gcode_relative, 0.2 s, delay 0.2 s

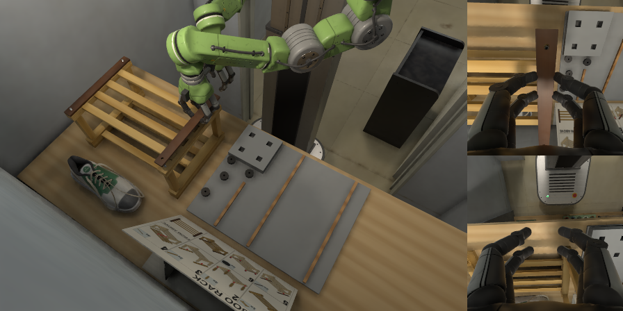R 221 -156 145, 0 0 -100, 0 100 0, 42, tips 18 -29 147, 18 29 147, -18 29 147, -18 -28 147. L 405 -76 228, 2 0 -100, -2 100 0, 22, tips 18 19 145, 18 -18 145, -18 -18 145, -18 19 146. Base. Camera 822 372 1024, -38 -31 -87, -57 82 -4

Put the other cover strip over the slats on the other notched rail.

T2 G91 G1 X0.4 Y-0.1 Z-7.2 A0.0 B0.0 C0.0 S6.6
